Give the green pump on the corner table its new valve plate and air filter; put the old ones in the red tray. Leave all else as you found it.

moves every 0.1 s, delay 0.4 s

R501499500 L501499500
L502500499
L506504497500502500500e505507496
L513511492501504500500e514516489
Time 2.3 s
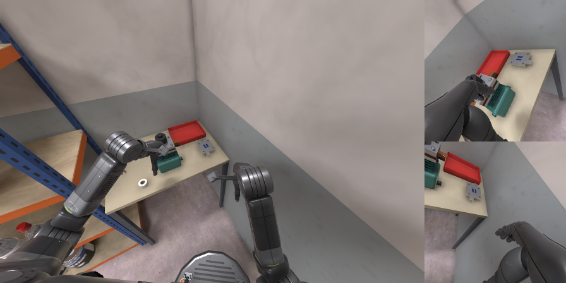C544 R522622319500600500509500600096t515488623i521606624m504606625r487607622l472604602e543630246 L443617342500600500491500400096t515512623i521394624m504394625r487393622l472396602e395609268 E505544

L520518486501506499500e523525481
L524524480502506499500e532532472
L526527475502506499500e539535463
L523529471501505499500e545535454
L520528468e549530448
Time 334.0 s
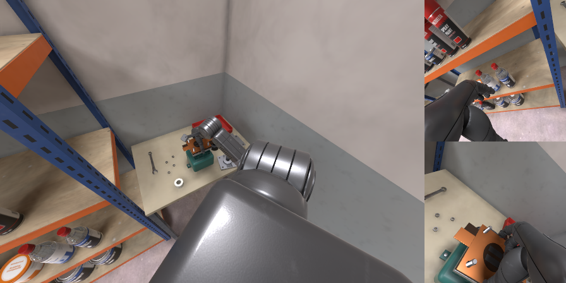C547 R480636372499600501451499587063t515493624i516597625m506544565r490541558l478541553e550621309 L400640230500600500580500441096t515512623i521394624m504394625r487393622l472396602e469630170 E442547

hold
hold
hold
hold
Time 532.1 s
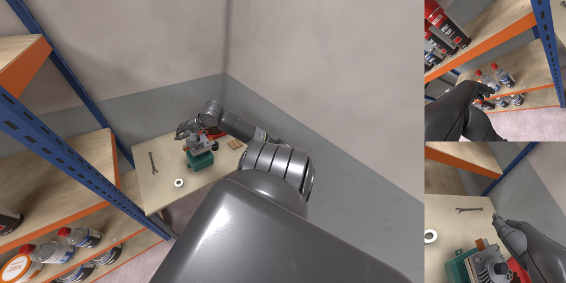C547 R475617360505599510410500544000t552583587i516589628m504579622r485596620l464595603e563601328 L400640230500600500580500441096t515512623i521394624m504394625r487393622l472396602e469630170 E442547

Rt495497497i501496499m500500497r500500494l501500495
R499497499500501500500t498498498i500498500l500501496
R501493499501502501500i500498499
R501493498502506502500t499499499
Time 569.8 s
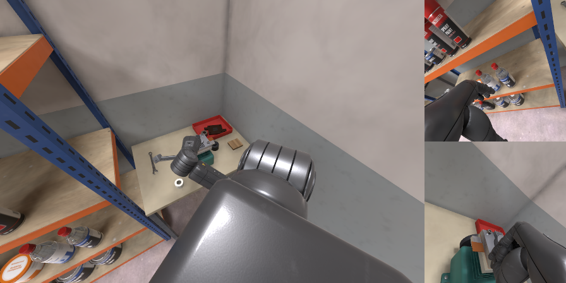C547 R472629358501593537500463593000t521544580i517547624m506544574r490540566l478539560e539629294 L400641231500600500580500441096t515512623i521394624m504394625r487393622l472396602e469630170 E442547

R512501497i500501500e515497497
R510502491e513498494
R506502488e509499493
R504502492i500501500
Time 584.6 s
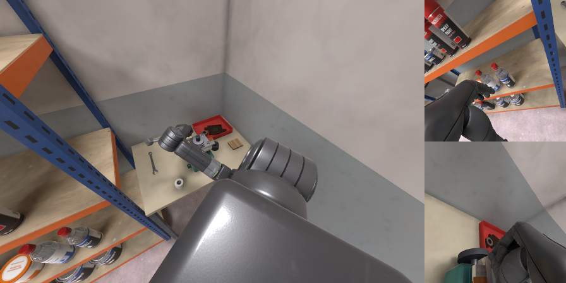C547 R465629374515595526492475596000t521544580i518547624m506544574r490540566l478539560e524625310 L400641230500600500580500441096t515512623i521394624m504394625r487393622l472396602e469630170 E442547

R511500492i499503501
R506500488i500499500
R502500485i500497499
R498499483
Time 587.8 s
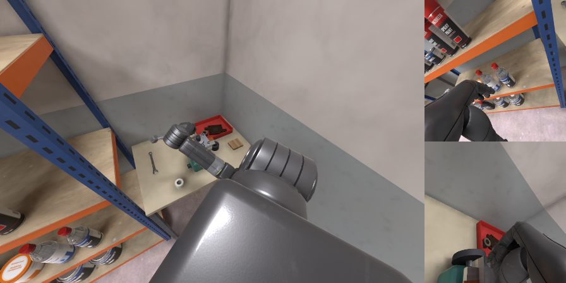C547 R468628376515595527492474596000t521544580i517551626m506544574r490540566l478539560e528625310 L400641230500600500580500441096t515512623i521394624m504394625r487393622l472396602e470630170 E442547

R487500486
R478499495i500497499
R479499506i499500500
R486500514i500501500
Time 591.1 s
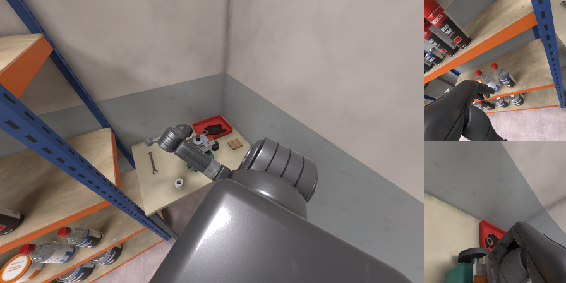C547 R464629373515595527492474596000t521544580i517548625m506544574r490540566l478539560e523625309 L400641230500600500580500441096t515512623i521394624m504394625r487393622l472396602e470630170 E442547

R510501492
R506501488
R502501484
R498500482
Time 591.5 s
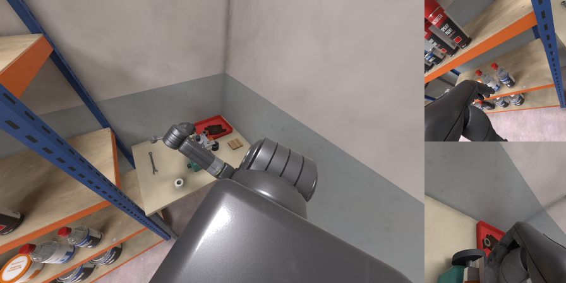C547 R469628376515595527492474596000t521544580i517550625m506544574r490540566l478539560e528625310 L400641230500600500580500441096t515512623i521394624m504394625r487393622l472396602e470630170 E442547

R487500487i501496499
R479499495
R479500507
R486500514i500501500
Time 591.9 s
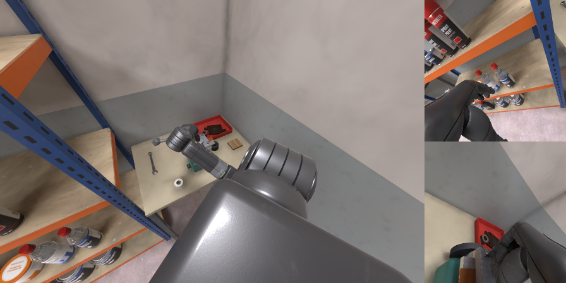C547 R470629371515595527492474596000t521544580i517550625m506544574r490540566l478539560e529626307 L400640230500600500580500441096t515512623i521394624m504394625r487393622l472396602e469630170 E442547

R497500515
R504499512
R510499509i499502501
R511498507i499502501
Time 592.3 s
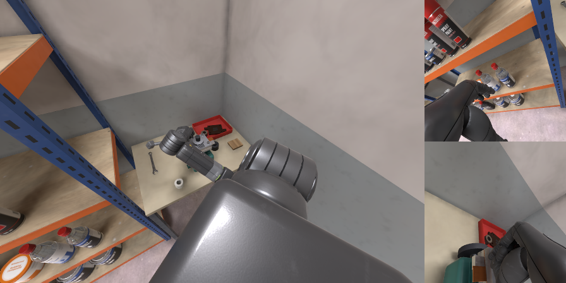C547 R464629371515595527492474596000t521544580i518547624m506544574r490540566l478539560e523626309 L400641231500600500580500441096t515512623i521394624m504394625r487393622l472396602e469630170 E442547

R512498503
R513500498e514500500
R510502492i500501500
R507502489
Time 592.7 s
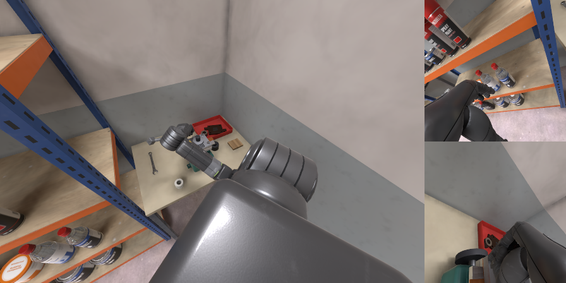C547 R465629375515595527492474596000t521544580i518546624m506544574r490540566l478539560e525625310 L400641230500600500580500441096t515512623i521394624m504394625r487393622l472396602e469630170 E442547

R505502492
R503501497i500499500
R502500501
hold
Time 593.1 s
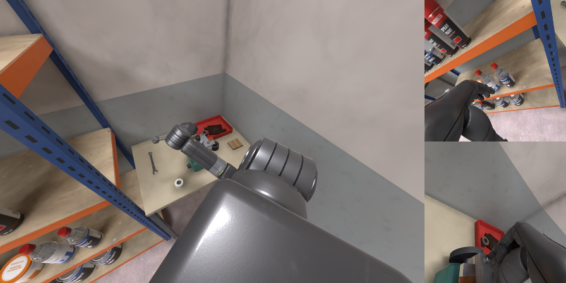C547 R470628375515595528492473596000t521544580i517549625m506544574r490540566l478539560e529625309 L400640230500600500580500441096t515512623i521394624m504394625r487393622l472396602e469630170 E442547

hold
hold
hold
R499499500
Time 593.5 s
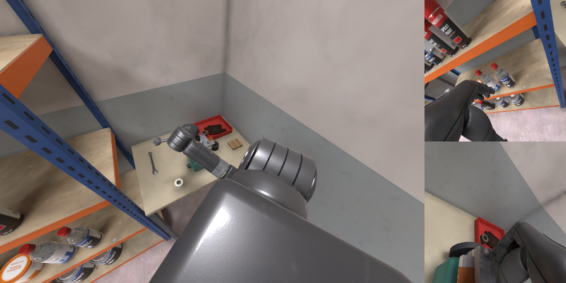C547 R471629373515595527492474596000t521544580i517547624m506544574r490540566l478539560e530625309 L400640231500600500580500441096t515512623i521394624m504394625r487393622l472396602e469630170 E442547

hold
hold
R500499500
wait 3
R500489501
R502480502500499500500
R506479506500494501500
R510488508500489502500
R512495508501484504500
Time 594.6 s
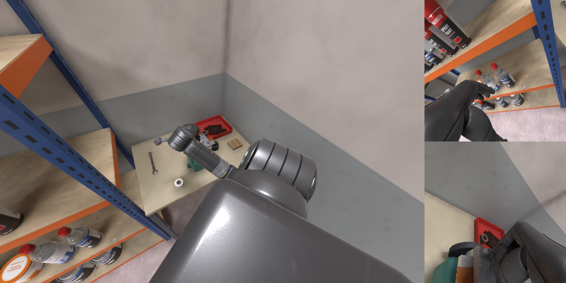C547 R472628374515595527492474596000t521544580i517548624m506544574r490540566l478539560e530625309 L400640230500600500580500441096t515512623i521394624m504394625r487393622l472396602e469630170 E442547

R511498507501482505500
R510498506502481505500
R510498507502481505500
R511499508502480505500
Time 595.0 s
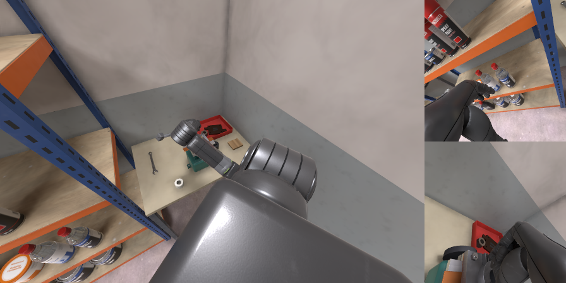C547 R474622376511595529483473595000t521544580i517548624m506544574r490540566l478539560e536623311 L400641230500600500580500441096t515512623i521394624m504394625r487393622l472396602e469630170 E442547

R511499508501480505500e544481498
R511500508501480505500e543478499
R511500509501481505500
R511500509501481505500
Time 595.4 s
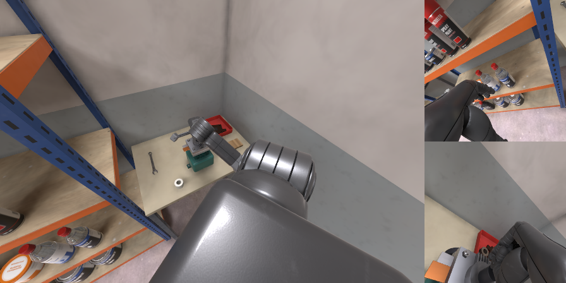C547 R478622379495595532459469586000t521544580i517548624m506544574r490540566l478539560e552620309 L400640230500600500580500441096t515512623i521394624m504394625r487393622l472396602e469630170 E442547

R510500508501481505500
R509500507501480505500
R509501507502481505500
R510501508501483505500
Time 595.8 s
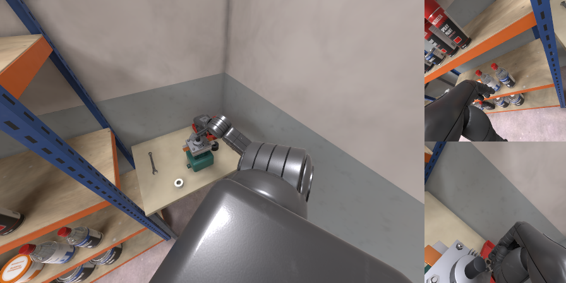C547 R482622383481594530440465572000t521544580i517548624m506544574r490540566l478539560e567611309 L400641230500600500580500441096t515512623i521394624m504394625r487393622l472396602e469630170 E442547

R511504509501487504500
R508510508
R503515504500497501500
R499512500
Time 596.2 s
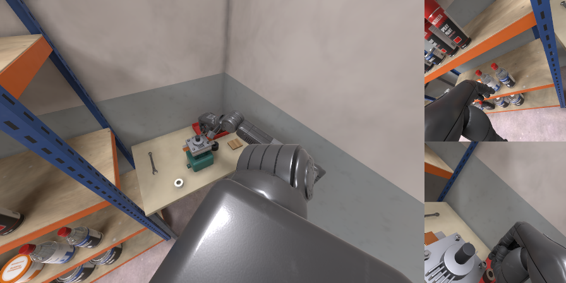C547 R486622385469592526428460556000t521544580i517548624m506544574r490540566l478539560e580598313 L400641230500600500580500441096t515512623i521394624m504394625r487393622l472396602e469630170 E442547

hold
hold
hold
hold
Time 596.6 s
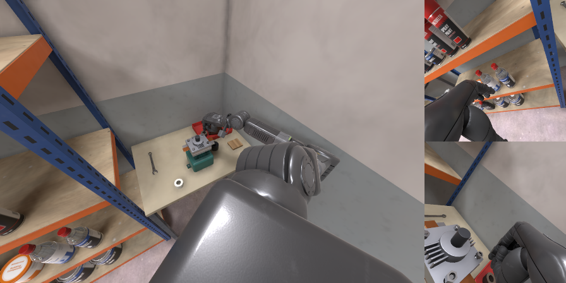C547 R488627388464591523424458549000t521544580i517548624m506544574r490540566l478539560e582593314 L400641230500600500580500441096t515512623i521394624m504394625r487393622l472396602e469630170 E442547

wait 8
R503502492
R505504484
R499504478
R489501479
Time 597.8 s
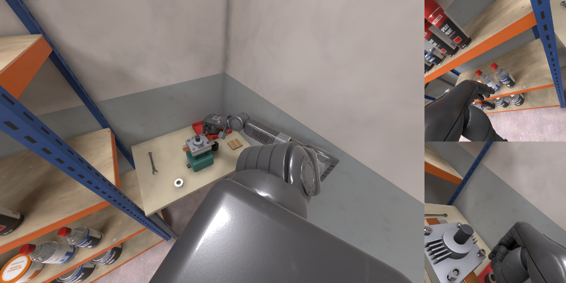C547 R488627387464591523424458549000t521544580i517548624m506544574r490540566l478539560e582594314 L400641230500600500580500441096t515512623i521394624m504394625r487393622l472396602e469630170 E442547

R481500487
R479499498
R484499507
R492499511
